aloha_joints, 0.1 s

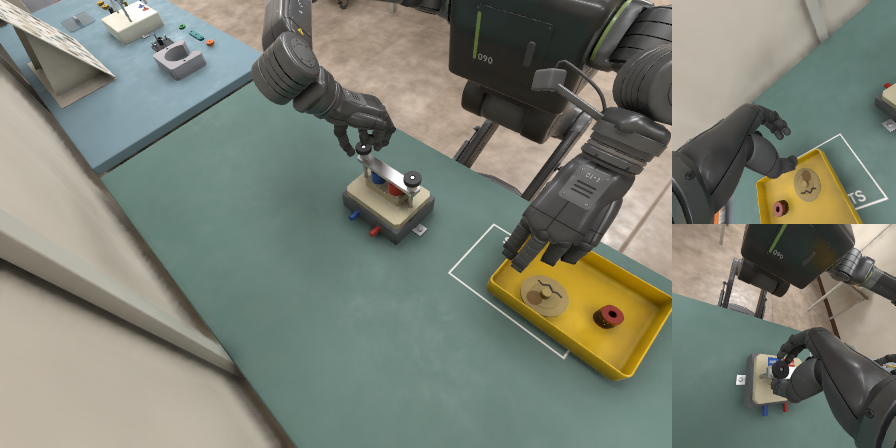R joints 124 18 -111 71 -29 96 75, 470 -61 144, 1 0 -100, -89 45 0, 33, tips 15 23 124, 24 71 125, 6 71 125, -10 41 60, -22 39 54. L joints 140 64 -110 121 -98 74 -123, 482 262 167, 0 0 -100, -100 1 0, 34, tips 15 -22 125, 23 -71 126, 7 -72 126, -10 -40 66, -21 -39 59. Torso joints 177. Base. Camera 795 287 606, -31 -47 -83, -71 69 -13
[2.450, 1.121, -1.927, 2.106, -1.706, 1.293, -2.148, 0.36, 0.015, -0.022, 0.125, 0.023, -0.071, 0.126, 0.007, -0.072, 0.126, -0.010, -0.040, 0.066, -0.021, -0.039, 0.059, 2.172, 0.320, -1.933, 1.247, -0.498, 1.672, 1.310, 0.35, 0.015, 0.023, 0.124, 0.024, 0.071, 0.125, 0.006, 0.071, 0.125, -0.010, 0.041, 0.060, -0.022, 0.039, 0.054, 0.177, 0.000, 0.000, 0.000]

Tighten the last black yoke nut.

[2.450, 1.122, -1.927, 2.107, -1.706, 1.293, -2.147, 0.36, 0.015, -0.022, 0.125, 0.023, -0.071, 0.126, 0.007, -0.072, 0.126, -0.010, -0.040, 0.066, -0.021, -0.039, 0.059, 2.132, 0.189, -1.881, 1.137, -0.624, 1.936, 0.949, 0.35, 0.015, 0.023, 0.124, 0.023, 0.072, 0.125, 0.006, 0.072, 0.125, -0.010, 0.041, 0.061, -0.021, 0.039, 0.056, 0.177, 0.000, 0.000, 0.000]
